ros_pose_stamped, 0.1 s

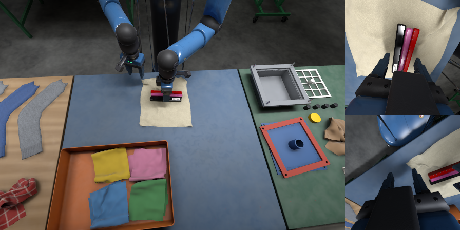R 251 -135 67, 0 0 -100, 27 96 0, 51. L 345 17 45, 0 0 -100, -100 0 0, 69. Base. Camera 738 10 704, -39 5 -92, 0 100 6
right_pose: {position: {x: 0.2510, y: -0.1355, z: 0.0670}, orientation: {x: -0.136, y: -0.991, z: -0.001, w: 0.002}}
right_gripper: {position: 0.0511}
left_pose: {position: {x: 0.3449, y: 0.0167, z: 0.0451}, orientation: {x: -0.706, y: 0.709, z: 0.002, w: 0.000}}
left_gripper: {position: 0.0687}
base: {forward: 0.0000, left: 0.0000, turn_left: 0.000}

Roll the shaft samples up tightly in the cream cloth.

right_pose: {position: {x: 0.2508, y: -0.1349, z: 0.0668}, orientation: {x: -0.134, y: -0.991, z: -0.001, w: 0.002}}
left_pose: {position: {x: 0.3436, y: 0.0188, z: 0.0464}, orientation: {x: -0.695, y: 0.719, z: 0.002, w: 0.000}}
